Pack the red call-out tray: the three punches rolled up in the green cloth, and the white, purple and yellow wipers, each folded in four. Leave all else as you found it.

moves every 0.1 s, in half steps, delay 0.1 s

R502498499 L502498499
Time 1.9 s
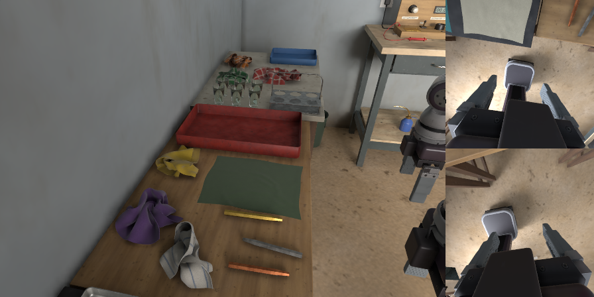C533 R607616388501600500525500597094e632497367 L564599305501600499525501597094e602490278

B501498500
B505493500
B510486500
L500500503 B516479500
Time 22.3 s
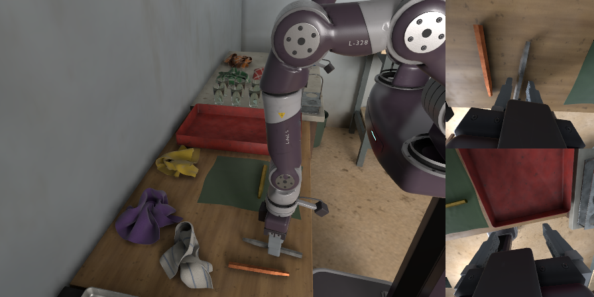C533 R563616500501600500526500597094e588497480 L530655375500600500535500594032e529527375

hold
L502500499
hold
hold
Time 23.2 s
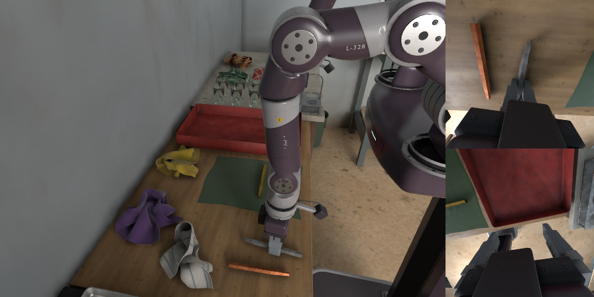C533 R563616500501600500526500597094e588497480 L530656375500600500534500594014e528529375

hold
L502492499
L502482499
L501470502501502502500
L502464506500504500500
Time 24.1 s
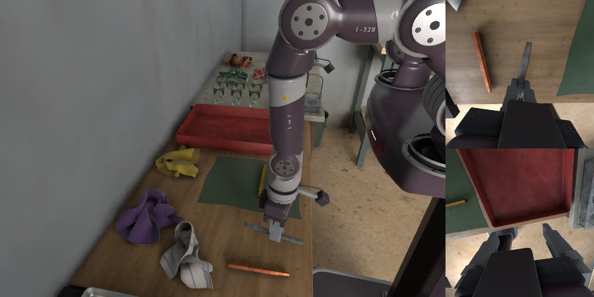C533 R563616500501600500526500597094e588497480 L530647380500600500544500590014e532520378

L504496548500534500500
L505498550500534500500
L505498550500534500500
L505498550501534502500
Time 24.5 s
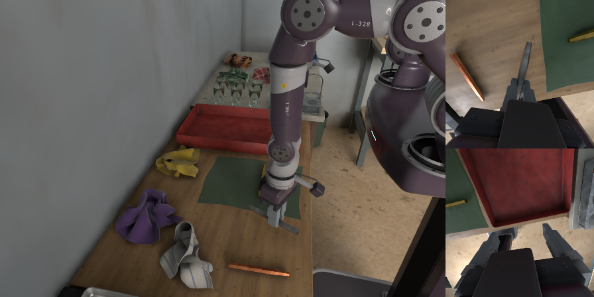C533 R563616500501600500526500597094e588497480 L531647391500600500565500576014e535519387

L507498550501534502500
L507498550500534500500
L505496550500536500500
Re498500501 L505496550500536500500e526504528
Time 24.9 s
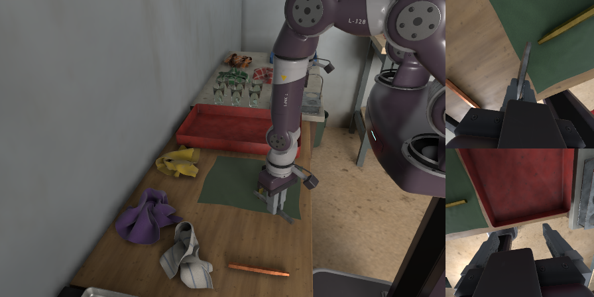C533 R563616500501600500526500597094e588497480 L532647402500600500582500557014e539520396

L505498550500534500500e526506528
Re498502501 L507498550500534500500e524506527
L505496550502534501500
L505498550502536501500
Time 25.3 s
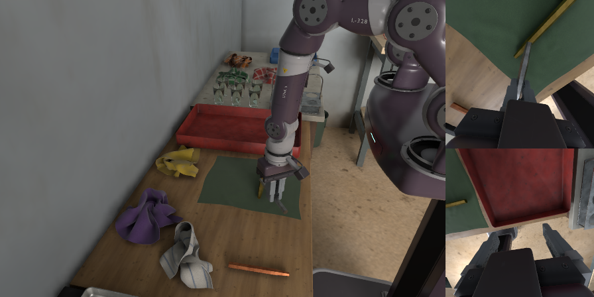C533 R563617500501600500526500597094e588497480 L532647413500600499594500533014e544521403

L505498550500534500500
L506498548500534500500
L505496550502534499500
L506498548500534500500
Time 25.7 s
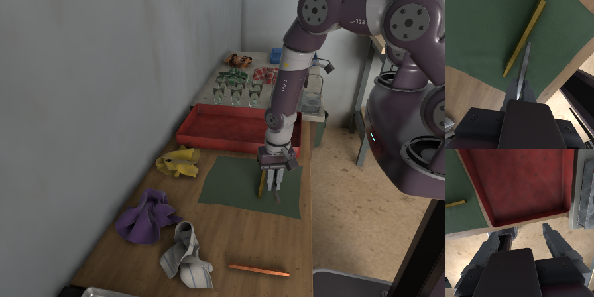C533 R563617500501600500526500597094e588497480 L533647424500600500600500507014e548522409

L506500546501532502500
L505504542502530501500
L504510532502524499500
L502518522500516500500
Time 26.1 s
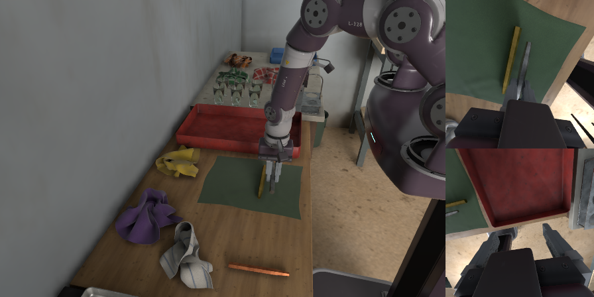C533 R563617500501600500526500597094e588497480 L534648434499600500599501484014e551525414

L501524512
L501526504
L502520499502502499500
L501512498
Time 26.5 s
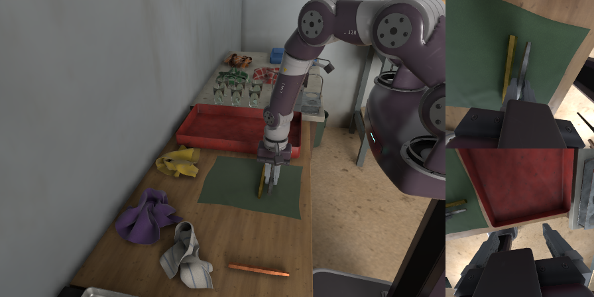C533 R563617500501600500526500597094e588497480 L534653436500600499598500479014e551530417

hold
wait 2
L501500498
L501502498
L501504498
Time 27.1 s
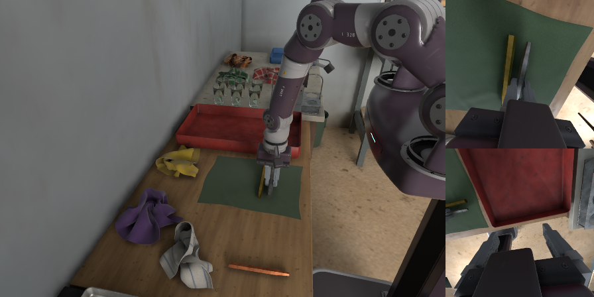C533 R563617500501600500526500597094e588497480 L534655436500600500598500478014e550532417

L501506498
L501506498501498502500
L501506498
L501498498500500500500
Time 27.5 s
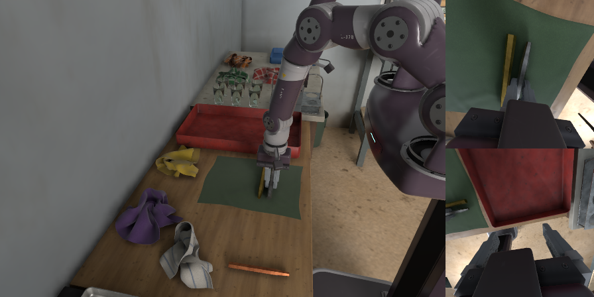C533 R563617500501600500526500597094e588497480 L534656436500600500598500479014e550533418

hold
hold
hold
hold
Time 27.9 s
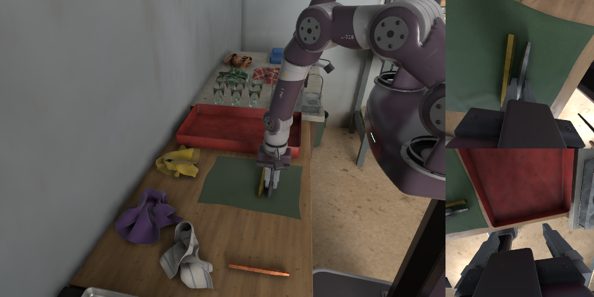C533 R563617500501600500526500597094e588497480 L534656436500600500598500479014e550533418

hold
L502498499500500500514
L502498499500500500505
hold
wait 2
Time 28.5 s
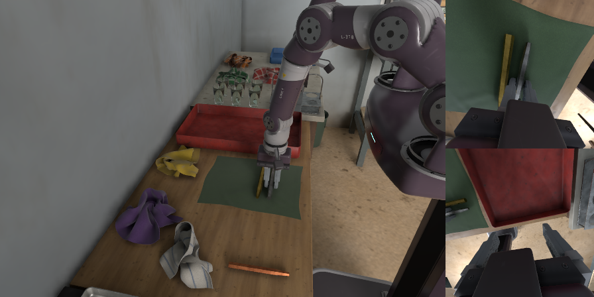C533 R563617500501600500526500597094e588497480 L534656436500600500598500479019e550533418

hold
L501492498
L501486498
L501476496
L500466494
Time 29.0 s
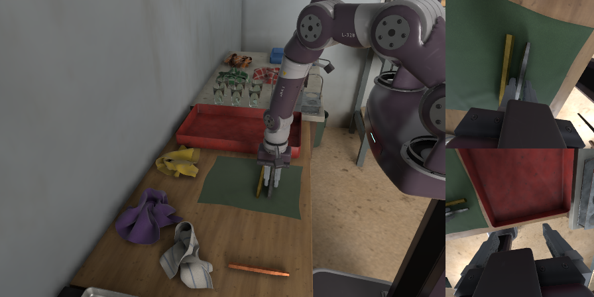C533 R563617500501600500526500597094e588497480 L534655436500600500598500479019e550532417

L499462488500494500500
L497466480500488500500
L493476467500480500500
L490486455500474500503
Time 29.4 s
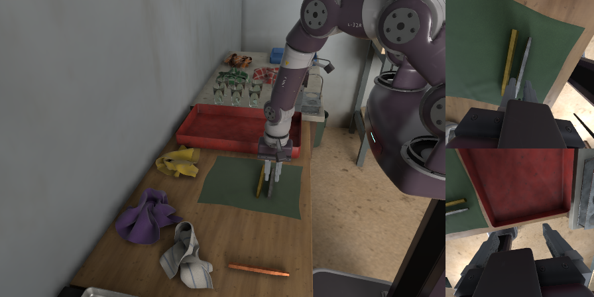C533 R563617500501600500526500597094e588497480 L533647433499600500599501485019e551525415

L490494445500470500500
L489498441500466500500
L489498441500466500500
L488498439500464500500
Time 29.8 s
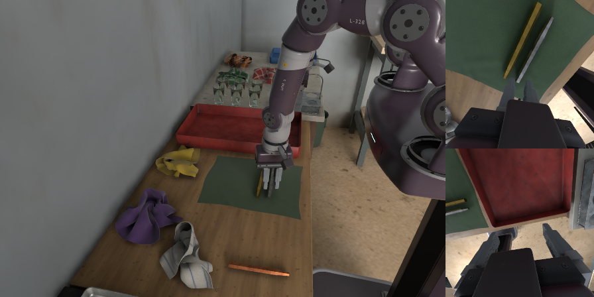C533 R563617500501600500526500597094e588497480 L531646422499600500600501508022e547522408

L488500437500464500500
L486498440500466500503
L488498439498466499500
L488498439498466501500
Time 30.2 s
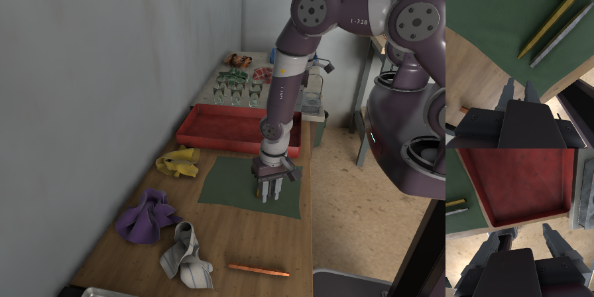C533 R563617500501600500526500597094e588497480 L528646409500600500594500534025e543521400

L488500439500466500500
L486500440500466500503
L486498440500464500500
L489498441500464500500
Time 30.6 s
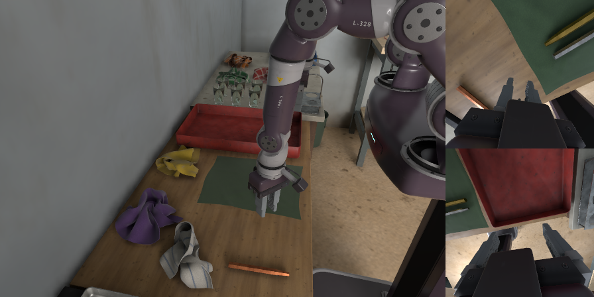C533 R563616500501600500526500597094e588497480 L526646398500600500584500554028e538520392

L489498441500466500500
L488498439500466500500
L488500439500466500500
L488500439500466500503
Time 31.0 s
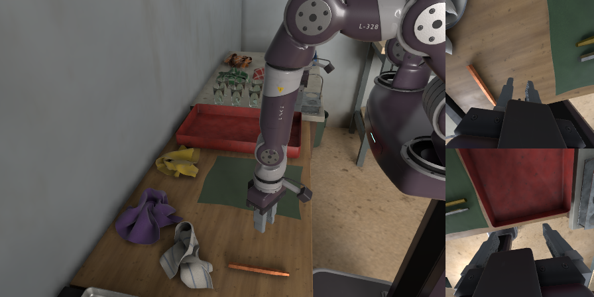C533 R563616500501600500526500597094e588497480 L523646384500600500564500577028e535520382

L488498439500466500500
L488498439500466500500
L491500440498466501500
L491502440498466501500
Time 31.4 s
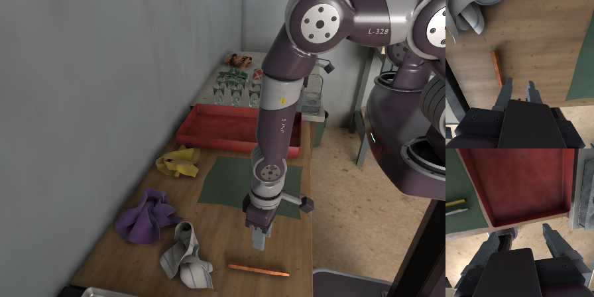C533 R563616500501600500526500597094e588497480 L520646371500600501543499590031e533520371

L493506448500470500500
L493510458500476500503
L495516472500484500500
L498520484498490501500
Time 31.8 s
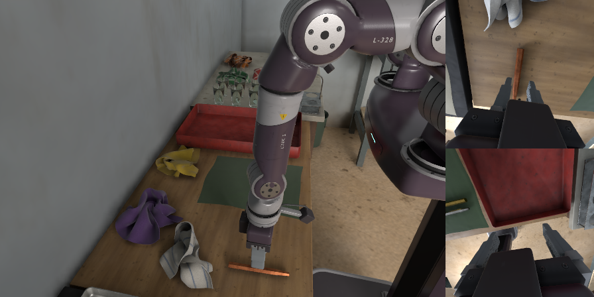C533 R563616500501600500526500597094e588497480 L518648361500600501523499597034e531521362

L500518492
L501512498
hold
hold
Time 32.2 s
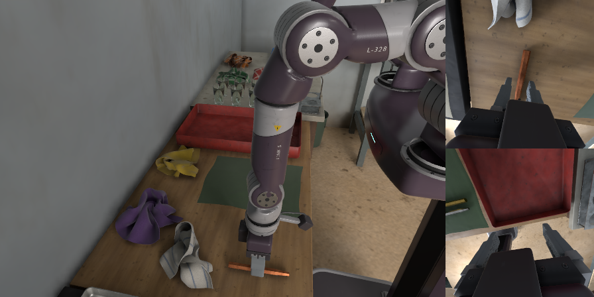C533 R563616500501600500526500597094e588497480 L517651360500600500520500598034e529525360

hold
L500504500
L500510500
L501514502
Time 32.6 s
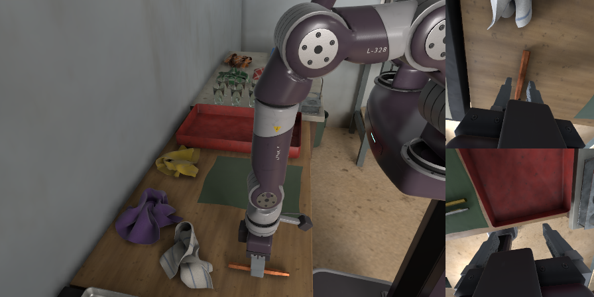C533 R563616500501600500526500597094e588497480 L517652360500600500520500598034e529525361

L501516502502498499500
L501514502
L501510502
L502504501501500502500
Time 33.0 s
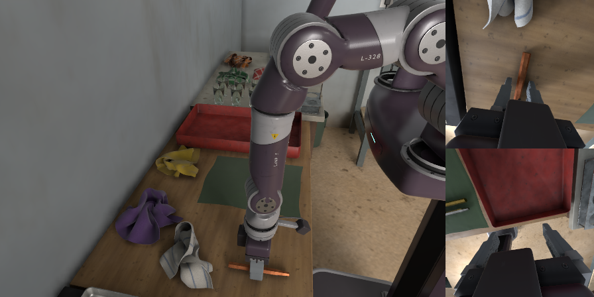C533 R563616500501600500526500597094e588497480 L517656360501600500519500598034e527529361

L502500499
hold
hold
L502498499500500500466
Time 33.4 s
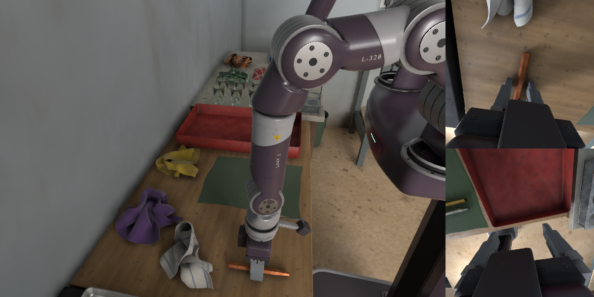C533 R563616500501600500526500597094e588497480 L517656360500600500519500598034e528529361

hold
hold
hold
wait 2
L502492499
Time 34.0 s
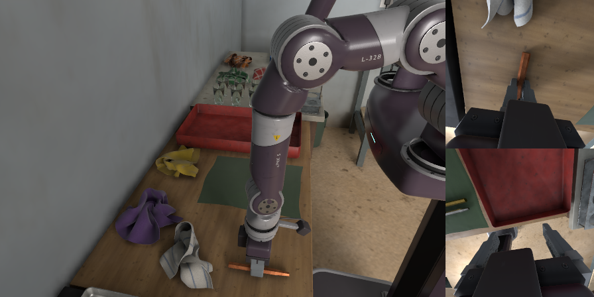C533 R563616500501600500526500597094e588497480 L517656360500600500519500598014e528529361

L502482499
L501468502500502500500
L502460506500504500500
L506458515500508500500
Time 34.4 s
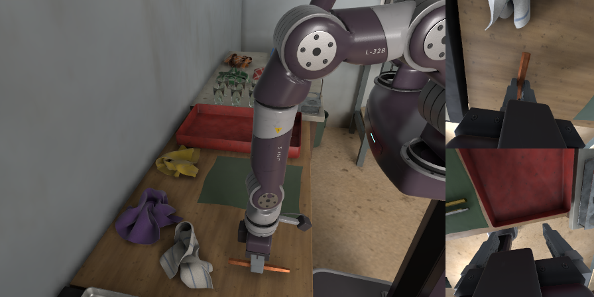C533 R563616500501600500526500597094e588497480 L517651361500600500520500598014e529526361

L507464525500514500500
L508476539500524500500
L509486551500530500500
L513492559500532500500
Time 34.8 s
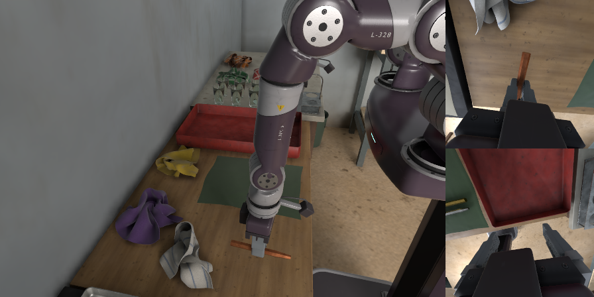C533 R563616500501600500526500597094e588497480 L518646366500600500531500595014e532519366

L512496561502534499500
L512498561502536499500
L512498561500536500500
L512496563500536500500
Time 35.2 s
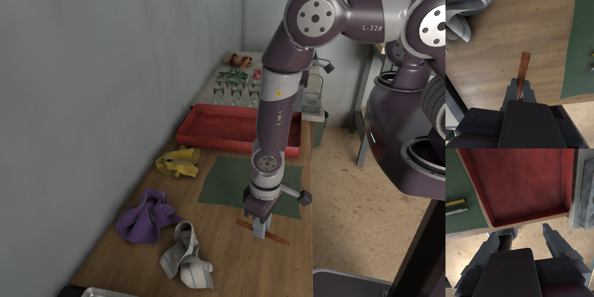C533 R563616500501600500526500597094e588497480 L521645380500600500556500583014e533519376

L514496562500536500500
L514496560500536500500
L512498561502536499500
L512498561502536499500
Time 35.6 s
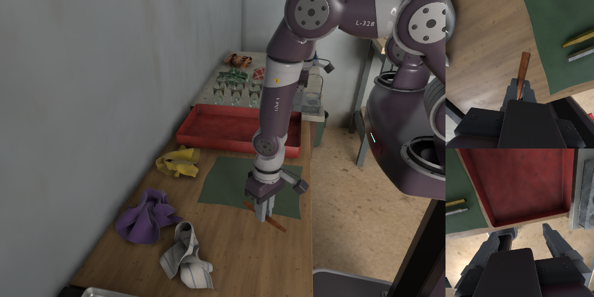C533 R563616500501600500526500597094e588497480 L523645393500600500576500565014e537519387

L512496561502536501500
L512496561501536502500
L512498563500536500500
L514498560500536500500
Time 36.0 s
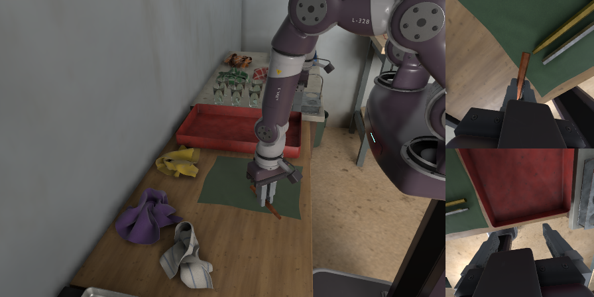C533 R563616500501600500526500597094e588497480 L525644407500600500591500542014e541519396

L514496560502534499500
L512496561502534499500
L512498561502536499500
L512498561502536499500
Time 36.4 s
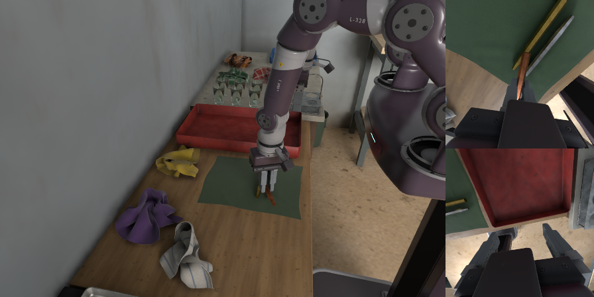C533 R563616500501600500526500597094e588497480 L528644420500600500599500517014e545520404

L513496559502534499500
L513498557501534502500
L512500553501532502500
L509508543502526499500
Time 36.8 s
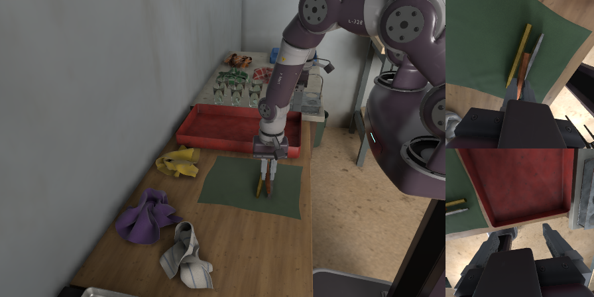C533 R563617500501600500526500597094e588497480 L530645433500600500600500491014e549522412

L506516531502520499500
L505522517502512499500
L504524507
L502520501
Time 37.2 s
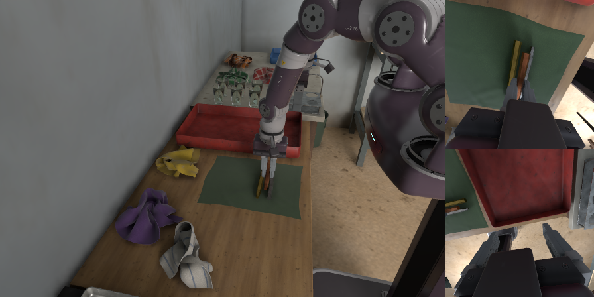C533 R563617500501600500526500597094e588497480 L531649439500600500598500478014e551527416

L501512498
hold
L499498498
hold
hold
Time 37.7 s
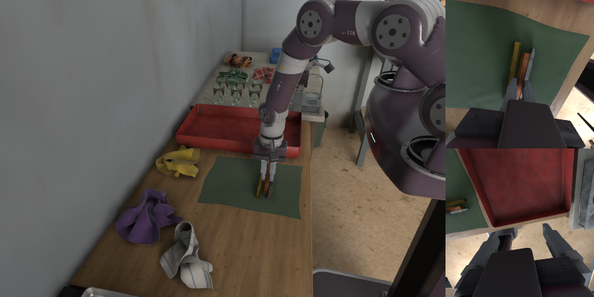C533 R563617500501600500526500597094e588497480 L531651439500600500598500478014e550530417

L501498498
L499500498500502500500
L499504498
L499504498
L499504498
